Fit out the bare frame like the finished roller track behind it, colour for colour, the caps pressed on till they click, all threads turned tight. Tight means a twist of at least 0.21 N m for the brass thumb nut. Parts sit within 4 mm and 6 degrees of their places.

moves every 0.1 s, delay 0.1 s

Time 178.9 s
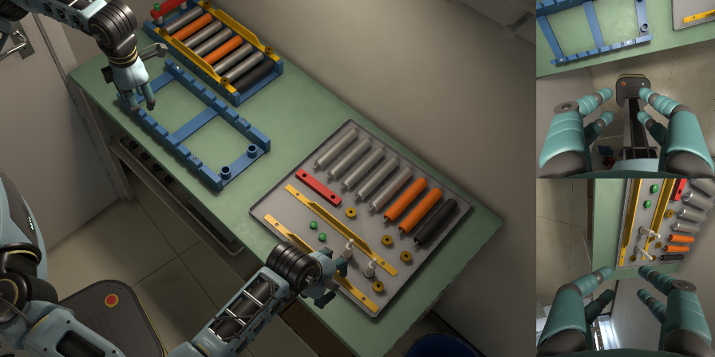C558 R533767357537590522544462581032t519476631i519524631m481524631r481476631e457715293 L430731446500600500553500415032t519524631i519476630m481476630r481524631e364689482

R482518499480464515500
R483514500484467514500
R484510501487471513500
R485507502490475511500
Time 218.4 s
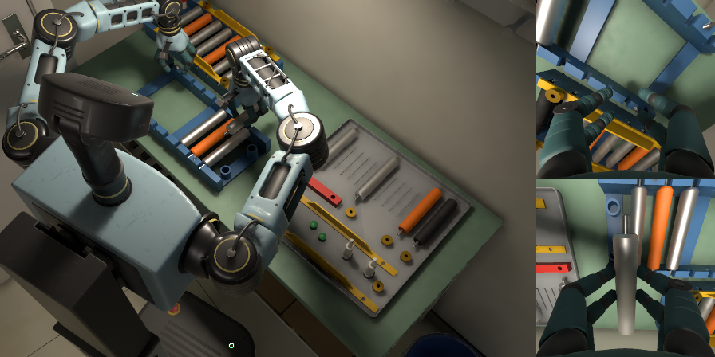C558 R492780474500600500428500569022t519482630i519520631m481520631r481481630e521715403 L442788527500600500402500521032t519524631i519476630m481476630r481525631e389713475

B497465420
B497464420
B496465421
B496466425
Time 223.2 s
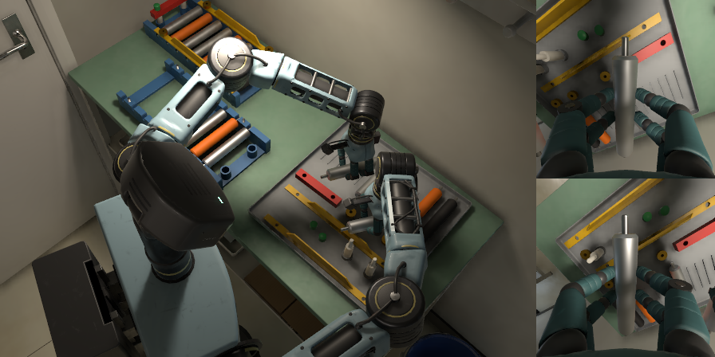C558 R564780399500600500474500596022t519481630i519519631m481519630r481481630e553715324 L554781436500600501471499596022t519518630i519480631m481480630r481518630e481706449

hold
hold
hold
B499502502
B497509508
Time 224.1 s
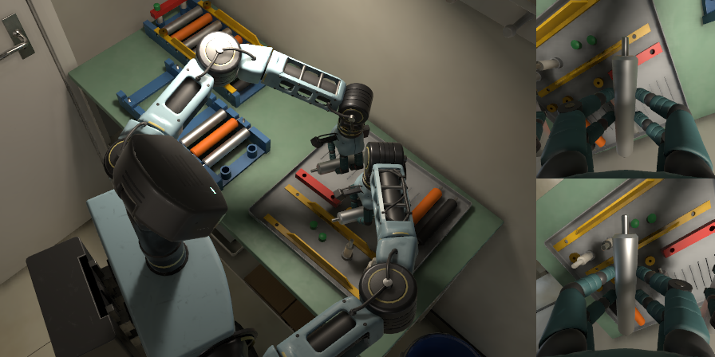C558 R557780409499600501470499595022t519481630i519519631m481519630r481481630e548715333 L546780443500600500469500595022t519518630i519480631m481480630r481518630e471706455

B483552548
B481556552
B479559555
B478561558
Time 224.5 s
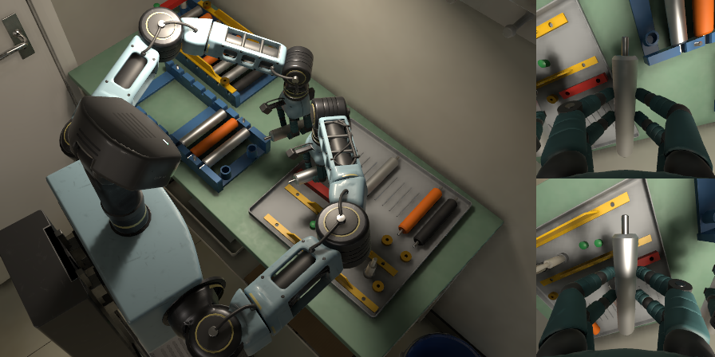C558 R529780438499600500457500590022t519481630i519519631m481519630r481481630e531715362 L513780471500600500457500590022t519518630i519480631m481480630r481518630e438706472

B478562558
B478560557
Lt500473487m500543472r500460474 B479557554
B482553550
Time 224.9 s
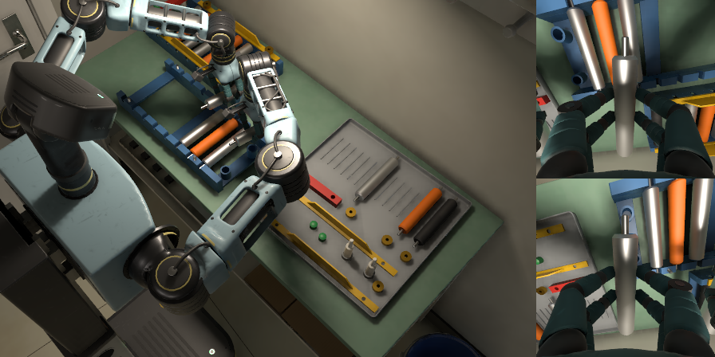C558 R490780468500600500442500582022t519481630i519519631m481519630r481481630e505715393 L468780498500600500442500581022t519518630i519480631m481480630r481518630e395706486

B484547544
B487539537
B490531529
B493522521
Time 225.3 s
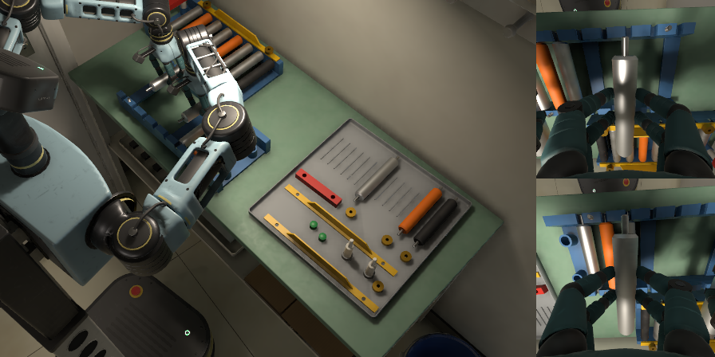C558 R456780487500600500432500573022t519481630i519519631m481519630r481481630e481715414 L431780513500600500432500573022t519518630i519480631m481480630r481518630e360706491

B496513512
hold
hold
hold
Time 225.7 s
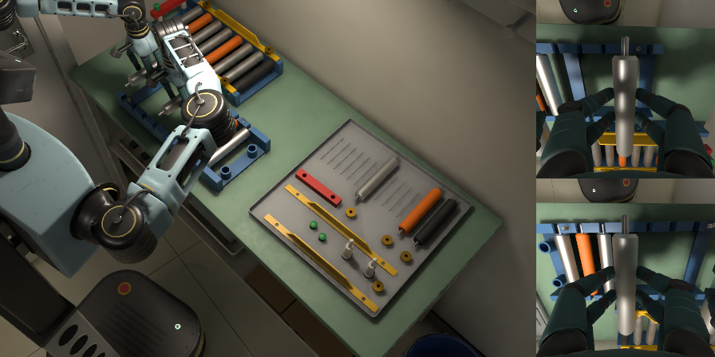C558 R445780492500600500429500570022t519481630i519519631m481519630r481481630e473715420 L419780517500600500429500570022t519518630i519480631m481480630r481518630e349706492

hold
hold
R498506499 L497506499
R499515499 L498515499
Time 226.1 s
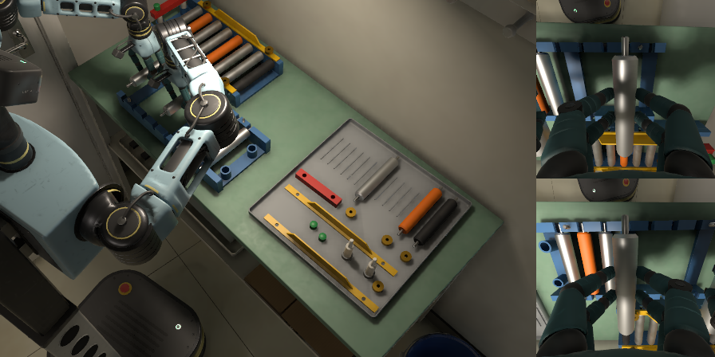C558 R445780491500600500429500570022t519481630i519519631m481519630r481481630e473715420 L419780517500600500429500570022t519518630i519480631m481480630r481518630e349706492

R499529499 L499528500
R498538500 L498538500
R497544500 L497543500
R496544500 L496544500500500500500
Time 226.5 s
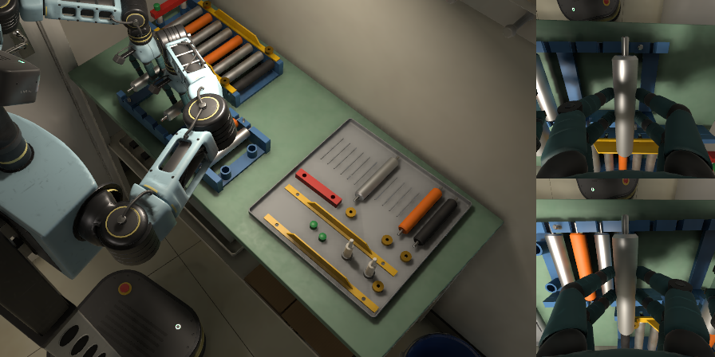C558 R445788492500600500429500570022t519481630i519519631m481519630r481481630e472719421 L419788517500600500429500570022t519518630i519480631m481480630r481518630e350709493

R498536500 L497536500
R499528499 L498528499
R500521498 L499521499500500500500
R500518498e494508501 L500517498
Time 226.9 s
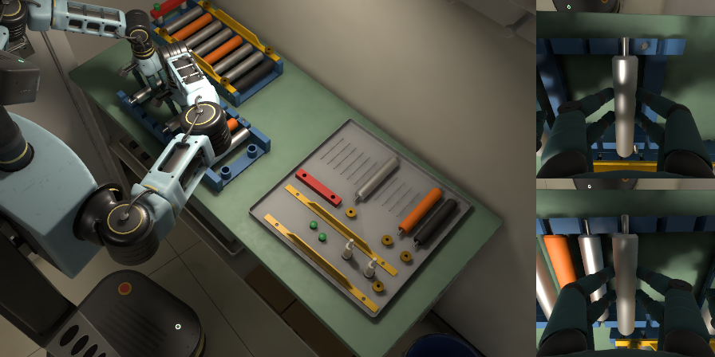C558 R444800492500600500429500570022t519481630i519519631m481519630r481481630e469726422 L418800518500600499429500570022t519518630i519480631m481480630r481518630e351715493

R500513498 L500513498
R499509499500499500500 L499509499t500474488i500543471
L499505500
R499501499
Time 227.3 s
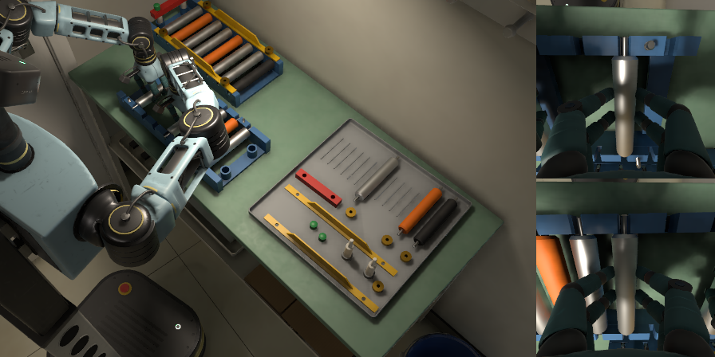C558 R444805492500600500429500570022t519481630i519519630m481519630r481481631e468729422 L418805517500600499429500570022t519518630i519480631m481480630r481518630e353718493

Rt500528487m500460473r500540475
hold
hold
Rt500515495i500475488m500477490r500523491 Lt500486495i500525489m500525489r500477490
Rt500500499i500501500m500499500r500500501 Lt500501500i500501500m500501500r500501500
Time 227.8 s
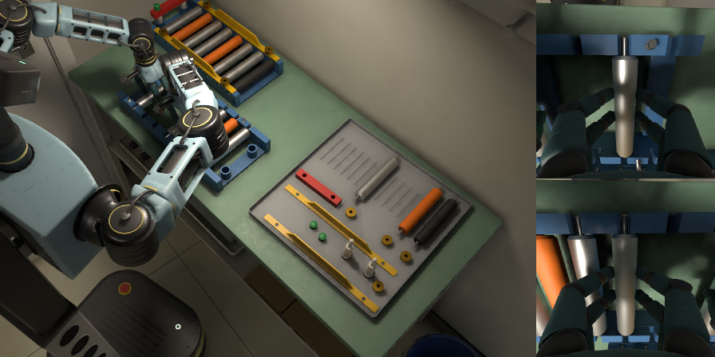C558 R444806492500600500429500570022t519480631i519519630m481519630r481480631e468729422 L418806517500600499429500570022t519518630i519480631m481480630r481518630e353718493

Rt500498500i500502500m500502500r500498500 Lt500502500i500498500m500498500r500502500
R499497499t500498500i500503500m500503500r500497500 L498497499t500503500i500498500m500498500r500503500
R500493499t500499500r500499499 L499492499
R500486498 L498485501500499500500t500501500r500501500
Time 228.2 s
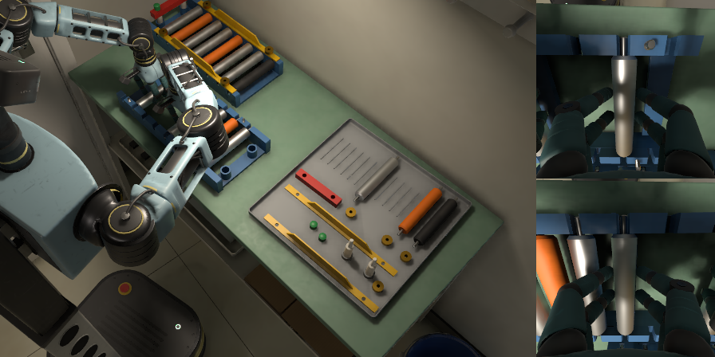C558 R444806492500600500428500570028t519477631i519521631m481521630r481477631e468729422 L418806517500600499429500570029t519521630i519476631m481476631r481521630e353718493

R502477497 L495475511500494500500
R507471495i500501500 L489466525500486500500
R523469489500502500500t500499500i500502500m500501500r500499500 L479461550501472500500t500501500r500502500
R542470481500503500500m500502500e536480480 L471461569501461500500t500502501m500499500
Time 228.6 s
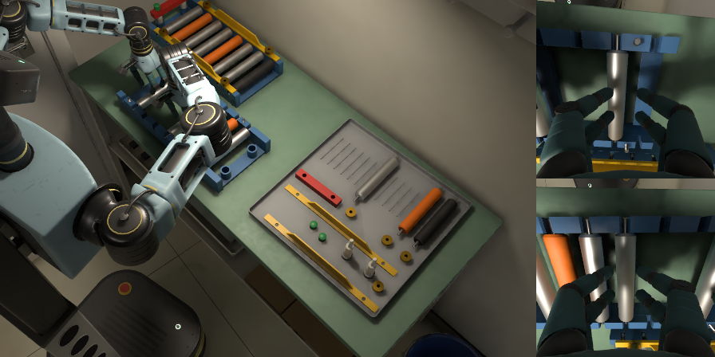C558 R445799492500600500428500570029t519477631i519522631m481522630r481477631e470726422 L416798522500600499423500564029t519522630i519476631m481476631r481522630e351716494

R564475472500504500500e548482468 L470469570501461500500i500499500r500502501
R581479465500505500500t500499500e553483458 L475478558501467500500t500502501r500502501
R592482460500506500500e552487452 L484488535501479500500
R597483457500506500500e546488451 L492493517
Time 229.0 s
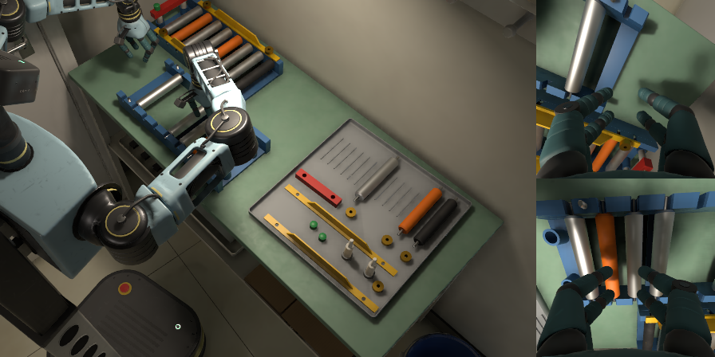C558 R465791484500600500432500573032t519476631i519524631m481524630r481476631e484720413 L407789543500600499404501529032t519524631i519476631m481476631r481524631e351715494

R598484456499506500500
R598484455499506500500
R599485456499506500500
R598485457499506499500e519499465
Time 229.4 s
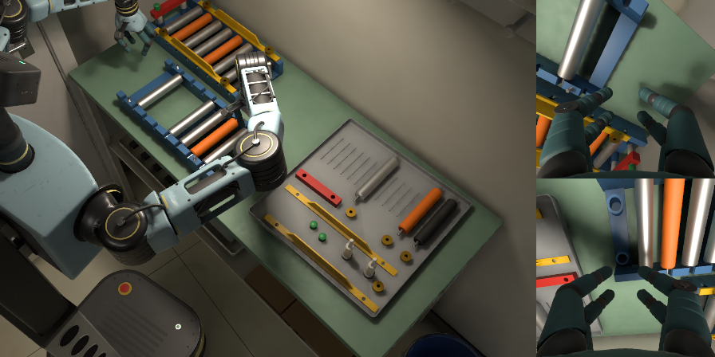C558 R496786471499600501437499577032t519475631i519524631m481524630r481476631e498716397 L406788546501600500403500523033t519524631i519475631m481475631r481525631e352716493

R592486459499506499500e513499473
R582487463500505499500e508497480
R562490471500504499500
R541493480
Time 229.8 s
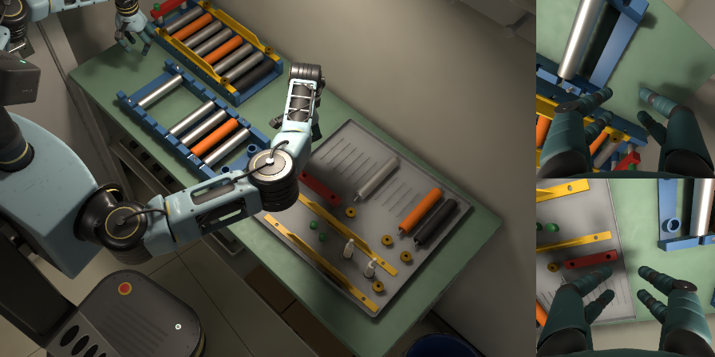C558 R525782459499600500441499581032t519475631i519524631m481524630r481476631e504716386 L406788546500600500403500523033t519524631i519475631m481475631r481525631e352715493

R522496489
hold
hold
L499500499
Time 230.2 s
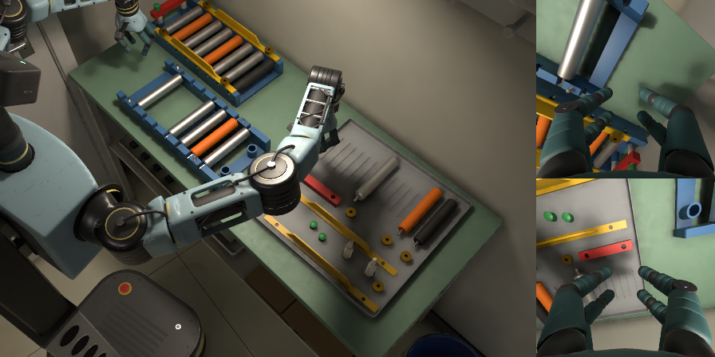C558 R533780456500600500443500582032t519475631i519524631m481524630r481476631e505716384 L406788546500600500403500523033t519524631i519475631m481475631r481525631e352715493

hold
hold
R499499499
hold
R498499500 L498499499
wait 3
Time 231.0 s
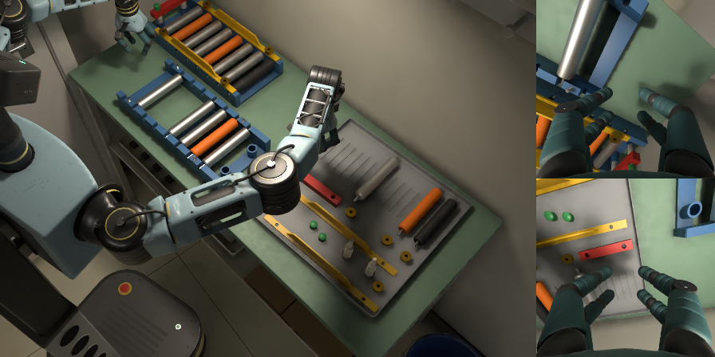C558 R533780456500600500443500582032t519475631i519524631m481524630r481476631e504716384 L406788546500600500403500523033t519524631i519475631m481475631r481525631e352715493

L499500499
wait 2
B500498499
B501494497
B502488494
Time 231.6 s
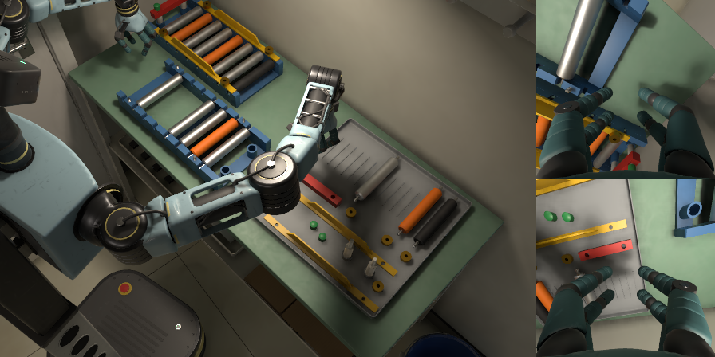C558 R533780456500600500443500582032t519475631i519524631m481524630r481476631e505716384 L406788546500600500403500523033t519524631i519475631m481475631r481525631e352716493

B503481491
B504474487
B506467484
B507461481
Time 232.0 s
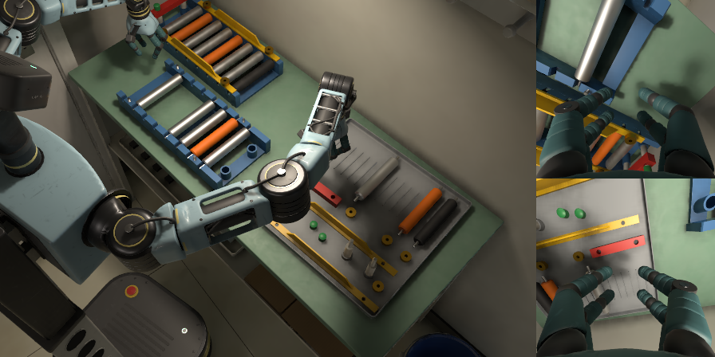C558 R541780449501600500445500583032t519475631i519524631m481524630r481476631e511716378 L417788543501600500403501526033t519524631i519475631m481475631r481525631e362716491

B507456479
B507452476
B508447474
B509442472
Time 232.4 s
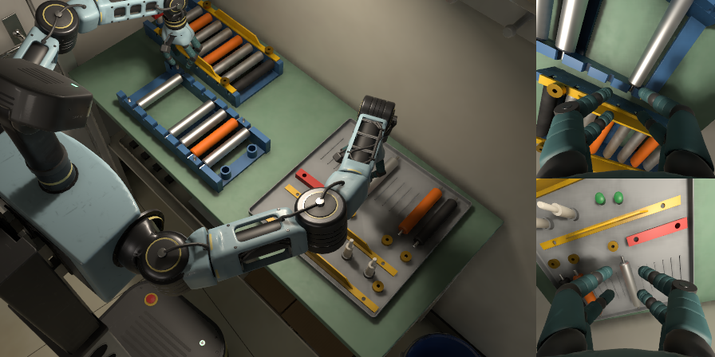C558 R562780431500600500450500587032t519475631i519524631m481524630r481476631e528716362 L444788533500600500405500532033t519524631i519475631m481475631r481525631e385716484

B509438470
B509435468
B510433467
B510431467
